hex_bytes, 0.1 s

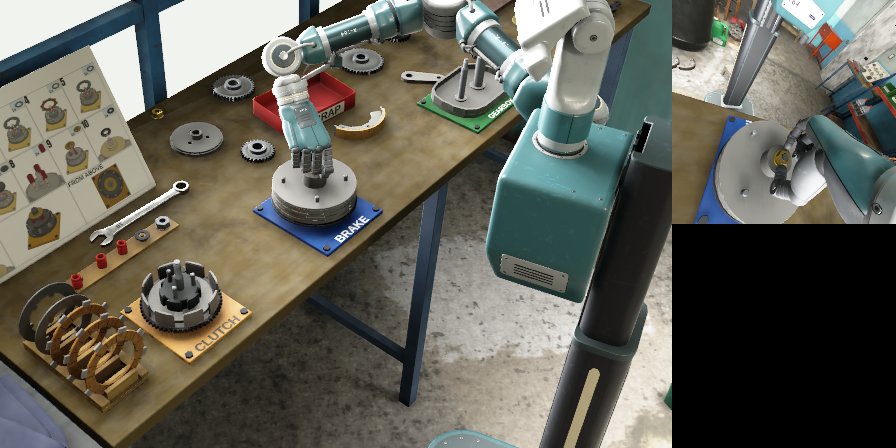R -5 1092 1368, 1 100 1, 48 0 -88, 15, tips 17 26 106, 18 68 108, 6 44 74, -10 40 66, -21 39 60. Base. Camera 2044, 2 67 74, 100 -3 0

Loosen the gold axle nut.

7FC7FD8078197FEA71E078058328007FA7C87F4800800800800800800800800800800800800
